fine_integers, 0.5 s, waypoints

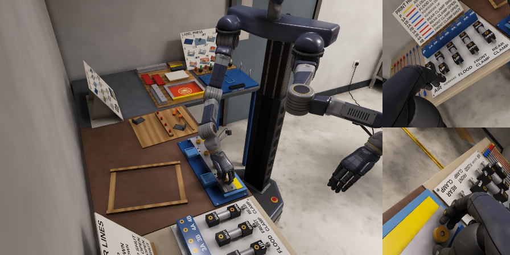R 513 138 63, 0 0 -100, 19 98 0, 33, tips 15 23 124, 23 71 125, 6 71 125, -10 40 66, -21 40 59. L 401 560 273, 0 0 -100, -92 38 0, 96, tips 15 12 123, 21 -106 124, 4 -106 125, -13 -107 122, -28 -104 102. Base. Camera 1257 632 1014, -58 -55 -60, -68 73 -1
51330,13805,6337,-3048,-31252,-37,3296,1500,2285,12443,2336,7083,12515,609,7077,12511,-972,3993,6581,-2098,3953,5934,40101,56019,27344,17405,-26099,6,9600,1507,1198,12309,2107,-10565,12424,400,-10619,12530,-1252,-10690,12154,-2812,-10437,10222,0,0,0

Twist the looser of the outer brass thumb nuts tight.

51330,13805,5737,-3059,-31268,-40,2586,1500,2735,12443,2336,6733,12515,609,6627,12511,-978,3983,6575,-2071,3950,5935,40175,55961,27260,17403,-26099,5,9600,1507,1197,12309,2107,-10565,12424,400,-10618,12530,-1252,-10691,12154,-2812,-10437,10222,19,17,8
